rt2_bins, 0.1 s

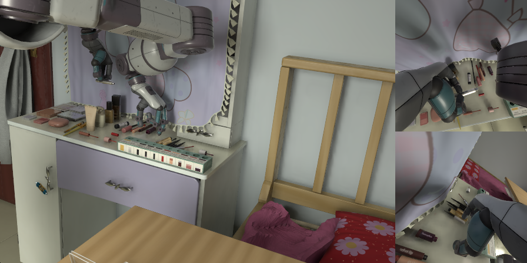R 723 -19 54, -1 11 -99, -2 -99 -11, 44, tips 19 14 150, 21 102 151, 9 54 93. L 687 195 194, -40 -31 -86, -85 -23 47, 0, tips 24 -44 133, 27 -70 136, 9 -56 79. Base. Camera -440 -879 551, 82 46 -33, 51 -86 8

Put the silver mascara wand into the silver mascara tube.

0 128 128 128 128 128 128 160 128 128 128 128 128 128 128 128 128 131 135 119 118 130 116 255 128 128 128 128 128 128 128 128 128 128 128 128
